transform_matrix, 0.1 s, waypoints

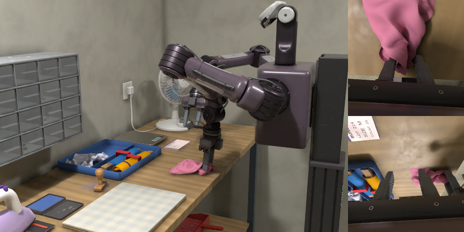R 454 -120 948, 2 47 -88, -100 5 0, 44. L 314 64 848, 11 -1 -99, -5 -100 0, 33. Base. Camera -156 1450 1405, 39 -89 -24, -92 -40 -1
right matrix: -0.045 -0.999 0.025 0.454 -0.882 0.051 0.469 -0.120 -0.469 -0.001 -0.883 0.948; gripper: 0.044
left matrix: 0.993 -0.051 0.106 0.314 -0.051 -0.999 -0.007 0.064 0.107 0.001 -0.994 0.848; gripper: 0.033
base: 0.000 0.000 0.000

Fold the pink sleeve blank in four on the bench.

left matrix: 0.993 -0.051 0.107 0.314 -0.050 -0.999 -0.008 0.064 0.107 0.002 -0.994 0.852
base: 0.001 0.000 0.000
